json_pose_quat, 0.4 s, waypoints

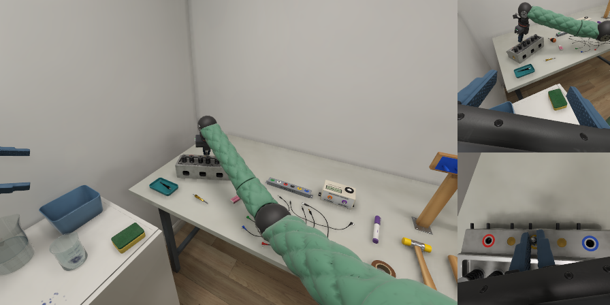R 1088 -95 87, 41 1 -91, -8 -100 -5, 11. L 687 417 328, 45 -81 -39, -88 -33 -33, 110. Camera 152 -13 636, 84 -18 -51, -21 -98 1
{"right": {"position": [1.088, -0.095, 0.087], "rotation": [0.017, -0.976, 0.046, -0.211], "gripper": 0.011}, "left": {"position": [0.687, 0.417, 0.328], "rotation": [0.189, 0.629, -0.546, 0.521], "gripper": 0.110}}

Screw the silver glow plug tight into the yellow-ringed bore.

{"right": {"position": [1.087, -0.094, 0.087], "rotation": [-0.051, -0.960, 0.186, -0.202], "gripper": 0.000}, "left": {"rotation": [0.188, 0.628, -0.546, 0.521]}}
